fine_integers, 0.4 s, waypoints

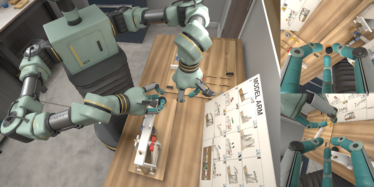R 530 112 306, -4 83 -55, 19 -53 -82, 20, tips 0 -18 146, 15 9 147, -16 9 147. L 559 206 273, 0 1 -100, 47 -88 0, 25, tips 0 21 147, 17 -10 146, -18 -11 146. Base. Camera 814 -60 799, -55 20 -81, 51 85 -13
52975,11195,30555,-21406,-2286,-716,1978,0,-1783,14612,1525,890,14651,-1553,946,14667,55850,20553,27341,-30424,-7664,-80,2525,0,2114,14674,1745,-1011,14640,-1764,-1057,14614,0,0,0

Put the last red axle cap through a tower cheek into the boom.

52896,11253,30585,-21416,-2294,-723,1930,0,-1726,14630,1550,913,14665,-1522,938,14654,55049,22128,26312,-30490,-7394,-65,4035,0,3214,14674,2745,-1611,14640,-2764,-1557,14614,3,4,4
